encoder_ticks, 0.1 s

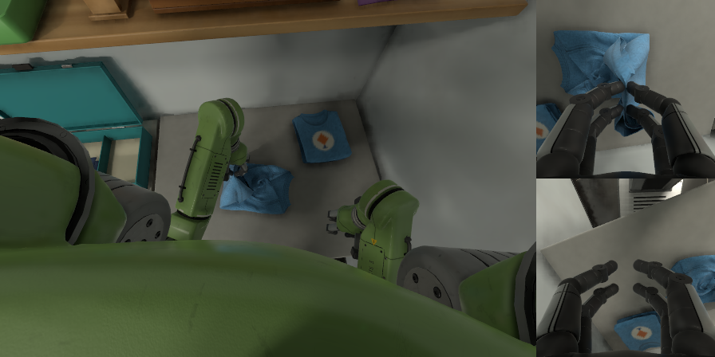R joints -7 -68 55 126 118 150 35, 214 -180 965, 0 0 -100, 0 100 0, 19, tips 18 -18 146, 18 18 147, -18 18 146, -18 -18 146. L joints -9 -54 77 92 112 155 38, 332 169 969, 0 4 -100, -10 99 4, 0, tips 18 7 147, 18 -9 147, -18 -9 146, -18 7 147. Torso joints 778. Base. Camera 84 11 1598, 35 7 -94, 20 -98 0
1968,1279,2669,3487,3390,3760,2447,19,18,-18,146,18,18,147,-18,18,146,-18,-18,146,1951,1438,2920,3095,3319,3809,2476,0,18,7,147,18,-9,147,-18,-9,146,-18,7,147,778,0,0,2048

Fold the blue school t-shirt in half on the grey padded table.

1968,1279,2669,3487,3390,3760,2447,19,18,-18,146,18,18,146,-18,18,146,-18,-17,146,1897,1454,2918,3073,3289,3818,2512,0,18,-21,130,18,29,122,-18,28,123,-18,-30,121,778,0,0,2048
